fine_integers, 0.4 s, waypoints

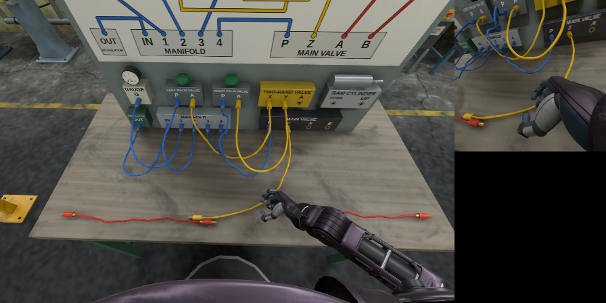R 314 -91 866, -8 76 -64, 96 -12 -26, 17, tips 14 18 90, 14 60 91, 5 37 62, -9 34 55, -18 33 49. Base. Head 2 56. Camera 120 -1 1445, 56 2 -83, 3 -100 0
31409,-9122,86636,-18421,-14387,-5817,1750,1408,1837,9032,1386,6031,9123,526,3664,6227,-850,3378,5546,-1819,3347,4929,0,0,0,273,9780

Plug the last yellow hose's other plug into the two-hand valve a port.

31504,-1630,84347,-17517,-19588,-5727,1737,1401,1858,9025,1398,6038,9129,528,3648,6254,-864,3377,5475,-1799,3348,4938,7,-2,0,273,9777
